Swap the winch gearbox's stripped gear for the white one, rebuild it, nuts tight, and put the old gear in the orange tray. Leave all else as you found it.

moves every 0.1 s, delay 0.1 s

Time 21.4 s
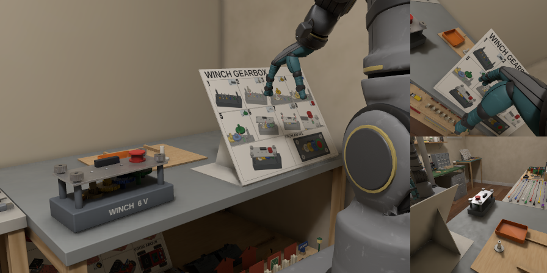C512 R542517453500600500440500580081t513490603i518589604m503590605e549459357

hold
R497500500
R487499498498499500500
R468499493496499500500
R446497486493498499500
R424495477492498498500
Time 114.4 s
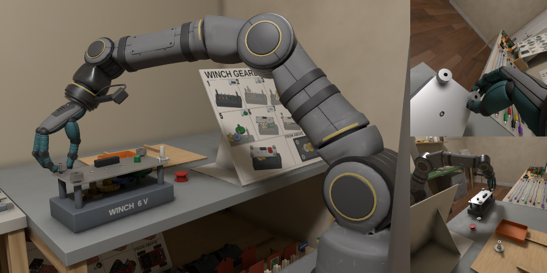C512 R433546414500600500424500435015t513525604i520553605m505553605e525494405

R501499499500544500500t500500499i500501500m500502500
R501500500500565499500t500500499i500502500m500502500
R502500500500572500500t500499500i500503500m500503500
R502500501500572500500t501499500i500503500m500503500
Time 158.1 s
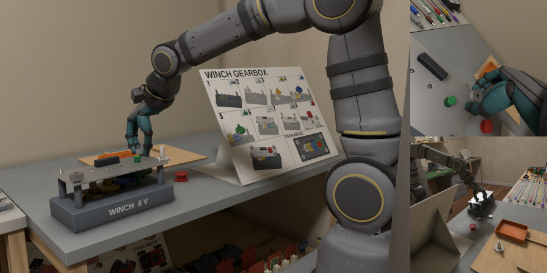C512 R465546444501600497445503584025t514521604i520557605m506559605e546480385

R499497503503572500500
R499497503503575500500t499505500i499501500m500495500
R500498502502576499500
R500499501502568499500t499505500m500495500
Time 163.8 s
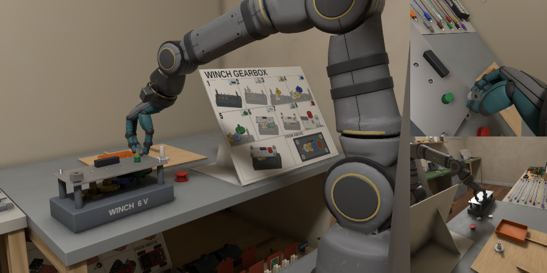C512 R464546445501600500415501553015t513526604i520553605m505553605e547480387

R500498501500451501500
R500498501499451501500
R500498500499451501500
R500499500499451501500
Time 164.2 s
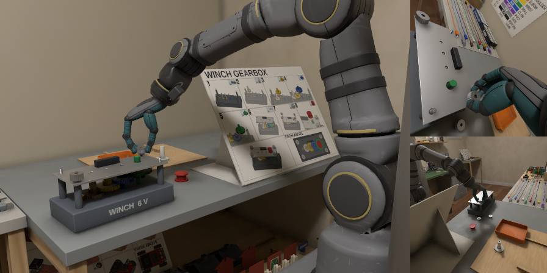C512 R464545445501600500400501503015t513525604i521553605m504552605e544482394

R500499500500451501500
R500499500500453501500t499510497i499495498m501495498
R500499500500459500500t499511497
R500498501500468500500t500513496i498494498m500494497
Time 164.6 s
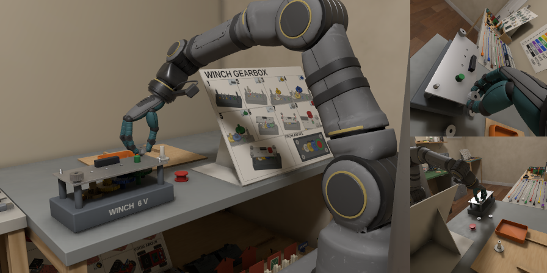C512 R464545445500600500410500457015t513525604i520553605m505552605e540486403

R501498500500480500500t500512497i499495499m500495498
R501497500t500513496i499494498m500494497
R501496500t500515495i499492498m500493497
Rt500513496i499493498m500494497
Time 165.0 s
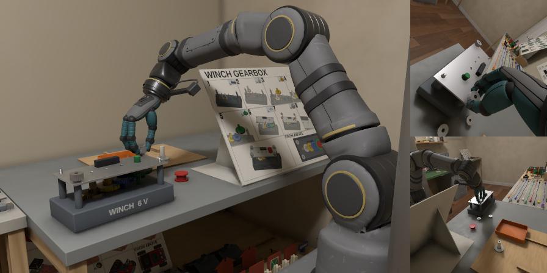C512 R464545445500600500426500433015t513525604i520553605m505553605e536491409

R500496500t500514496m500493497
Rt500515495i498492497
Rm500492497
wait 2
R501499500t500511497i499495499m499495498
R501501500t500503499i500498499m500499499
Rt500499500i500501500m500501500
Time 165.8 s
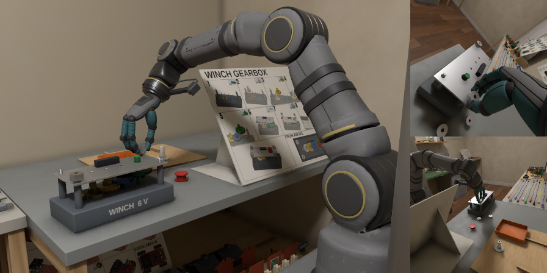C512 R464545445500600500426500433017t513524604i520554605m505553606e536491409

Rt500499500i500501500m500501500
Rt500498500i500502500m500502500
Rt500498500i500503500m500503500
Rt500496500i500504500m500505500
Rt500497500
hold
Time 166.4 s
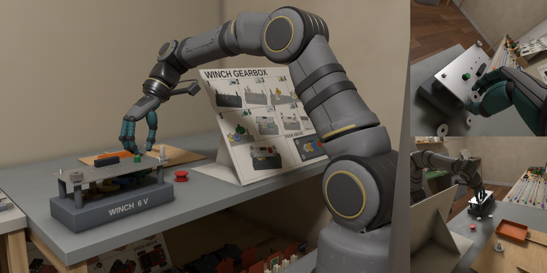C512 R464545445500600500426500433023t513521605i520557605m505557606e536491409

hold
R500500500500523500500
R500500500500547500500
R500500500500566500500
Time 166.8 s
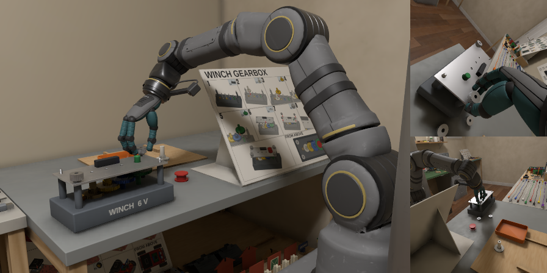C512 R464546445500600500419500441027t513519605i520559605m505559606e538488405

R501499501500573500500
R502500501500571500500
R502499501500567501500
R501499501501562501500
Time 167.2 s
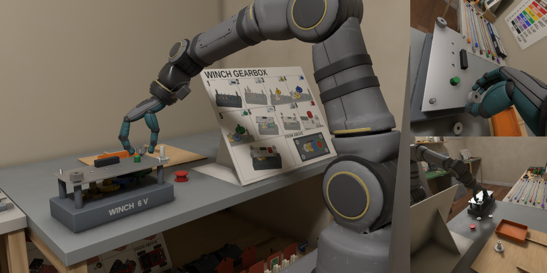C512 R465546445502600499401502514027t513519605i520559605m505559606e546481390

R499498500501558501500
R498498500501556501500
R498498501501558501500
R499498502502562501500
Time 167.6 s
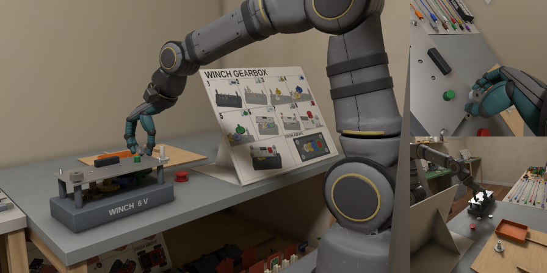C512 R465546444501600498429502571027t513519605i520559605m505559606e547480385

R499498503503568500500
R499498503503572500500
R499498503503575499500t500506500i500495500m500494500
R500498502502577499500
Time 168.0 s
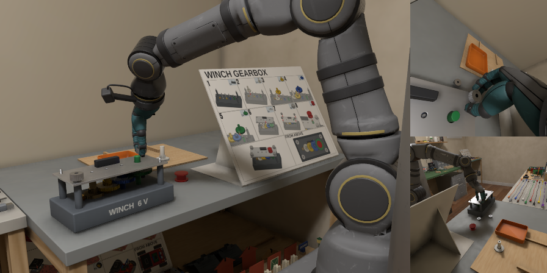C512 R464546444500600498484502599027t513519605i520559605m505559606e540481387

R500499501502565499500t500506500i500495500m500494499
R501500500501542499500t500500499i500495500m500494499
R501500500i500495500m500499500
R501500500500507499500t500501500i500498500
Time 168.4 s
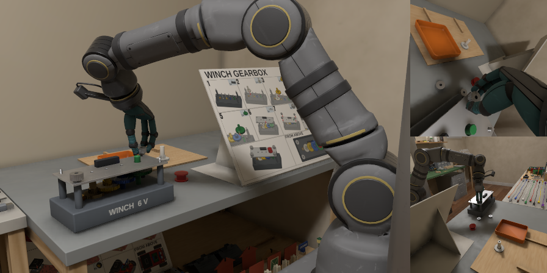C512 R464546445499600500554501584018t512523605i520553605m505554606e525489391

Rt501509499i499498499m500497499
Rt501514497i499496498m500494497
Rt501514496i499495498m500493497
R501499500500499500500t501512497i499494498
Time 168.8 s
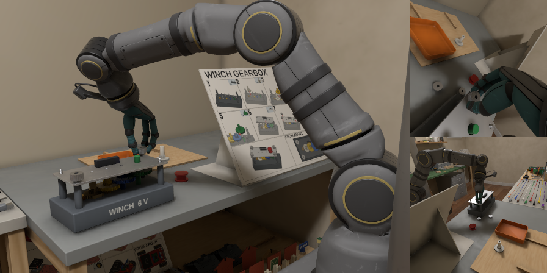C512 R464546445500600500559500581016t512524605i520552605m506553606e523490392

R501499500500493500500
R501499500500484500500
R501499500500472500500
R501499500500462500500
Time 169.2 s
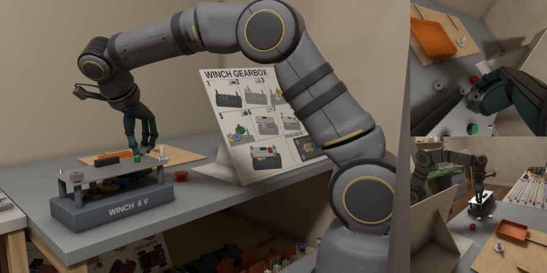C512 R464546445500600500551500586015t513525605i520552605m506553605e526488391

R501499500500456500500t501513496i498493498m499493497
R501499500500453500500t501515495m499492496
R500499500500452500500t501516495i498492498
R501499500500452500500t500515495i499491497m500492497
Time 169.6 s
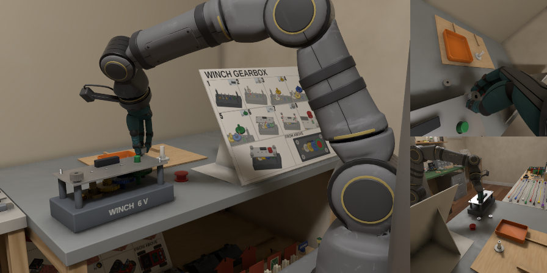C512 R464546445500600500506500600015t514525604i520553605m505552605e537482387

R500499500500452501500t499515495
R501499500500452501500
R501499500500451501500
R501499500500452500500
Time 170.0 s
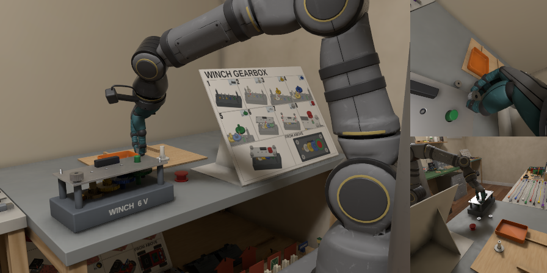C512 R464546444501600499460501592015t513525604i521552605m505553605e544480385

R501499501500452500500
R500499501500452501500
R500499501500452501500
R500499501500452502500
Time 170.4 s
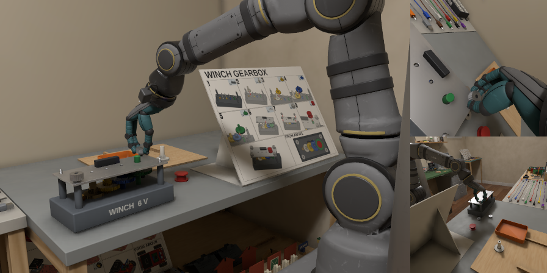C512 R464546444501600500416501554015t512526604i521552605m505554606e547480386

R500499501500451501500
R500499501499451501500
R500499501499451501500
R500499501499451501500
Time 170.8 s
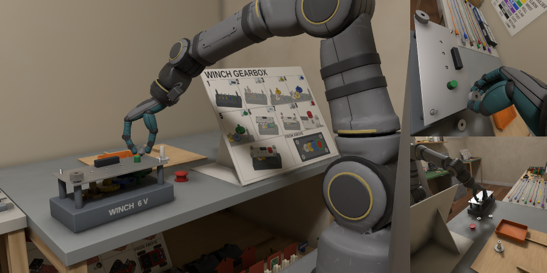C512 R464546444501600501401501510015t512526604i521552605m506553606e545481391

R500499501499451501500
R500499501499453501500
R500499501499459501500
R500499500500468501500
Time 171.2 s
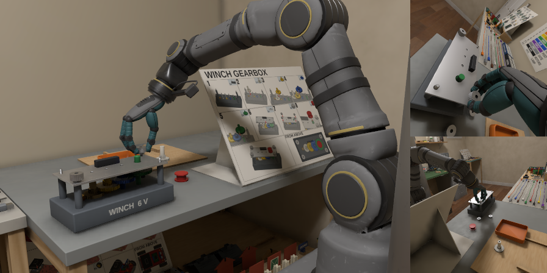C512 R464545445500600500412500452015t512525604i521552605m506553606e538488405

R500499500500480500500
R500498500t503515495m499491496
hold
R501497501
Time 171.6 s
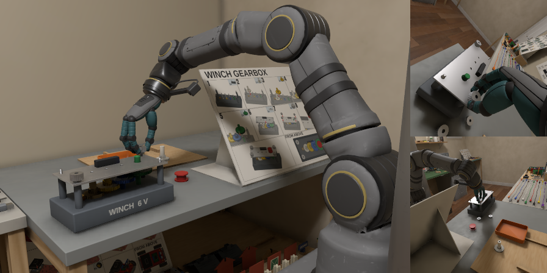C512 R464545444500600500425500434015t512525604i521552605m505553605e536490408

hold
hold
hold
hold
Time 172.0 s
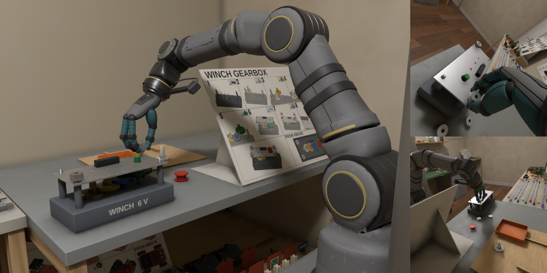C512 R464544445500600500425500433015t513525604i521552605m505552605e536491408

R500494501500501500500
R501489503500503500500
R502484510500512500500
R504484518500523500500
R506490526500535500500
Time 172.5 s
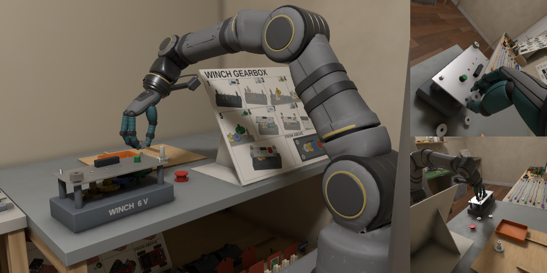C512 R465541446500600500421500438015t513525604i521552605m505552605e537490408

R507499530500544500500
R508508532500549500500t500515495
R508513532500551500500
R508517531500552501500
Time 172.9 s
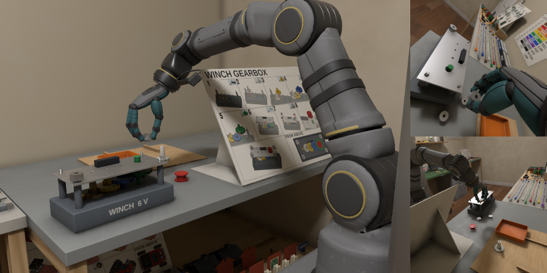C512 R467541455501600500402501481015t513525604i521552605m505552605e541486403

R507519531501553501500
R507521529501553500500
R506522528501553500500
R506524527501552500500
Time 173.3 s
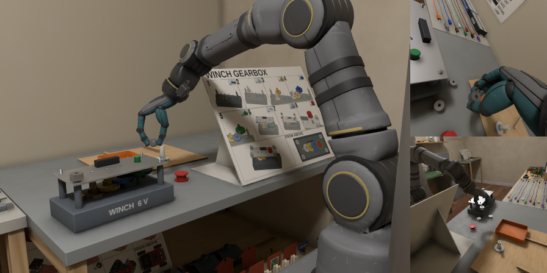C512 R468547464501600499405501531015t512525604i521552605m505552605e542484399

R505525526501552500500
R505526525501552500500
R504527524501552500500
R504529523502551500500
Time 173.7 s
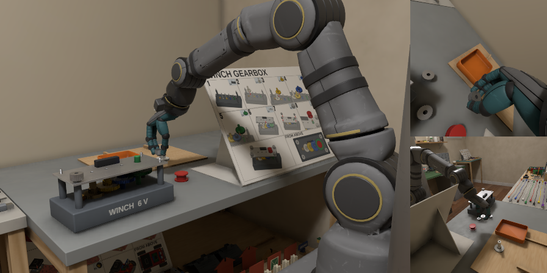C512 R471556473500600498443502582015t512525604i521552605m505552605e533486396

R504530522502547500500
R503528517502535499500
R502524511502522499500t501511497i498494498m500494498
R501516506501511499500t500504499i499498499m500498499
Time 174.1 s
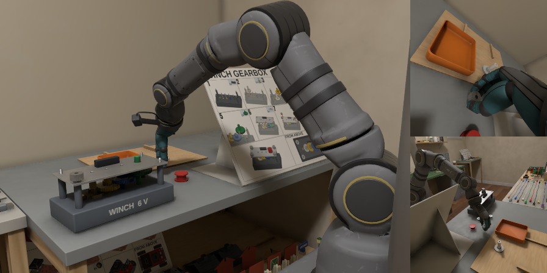C512 R472564479499600499484501599015t512525604i521552605m505552605e523491395

Rt500499500i500501500m500501500
R501503501t500499500i501501500m500501500
Rt500499500i500502500m500502500
Rt500498500i500502500m500502500
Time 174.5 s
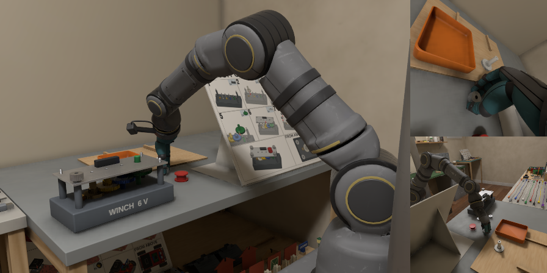C512 R472568481500600499494501600018t512523604i521553605m505554606e519494395

Rt500495500i500507500m500506500
Rt501494500i500507500m500507500
Rt501496500
Rm501502500
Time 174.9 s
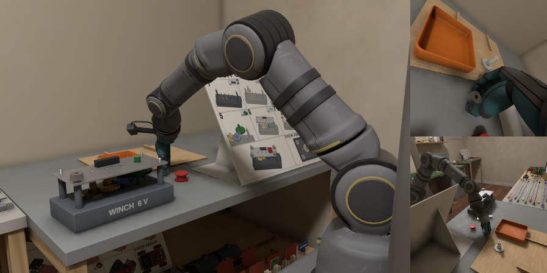C512 R472568480500600500494501600030t512518604i521560605m505560606e519494395

hold
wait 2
R500494501
R500486500
R498473495500501500500
